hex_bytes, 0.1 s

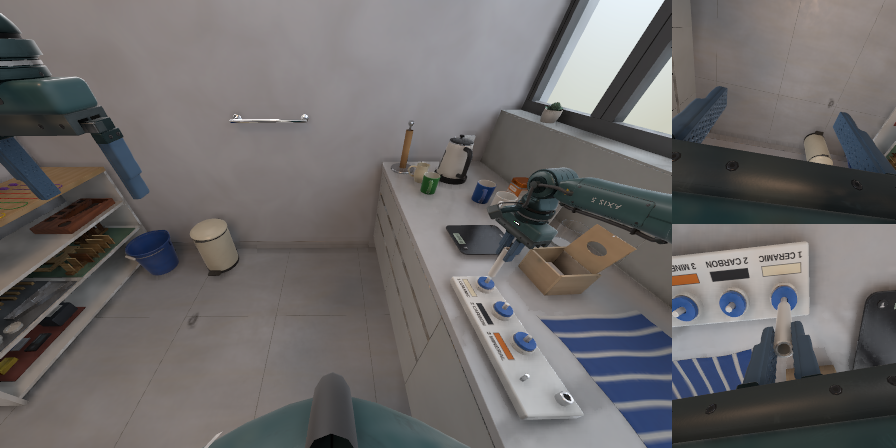R 450 431 420, 0 100 0, -15 0 99, 16. L -321 144 260, 0 100 0, -100 0 -1, 110. Base. Camera 606, 0 62 79, 100 0 0

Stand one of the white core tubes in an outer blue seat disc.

7FF800816800800800ED9800800800800800800000800800800
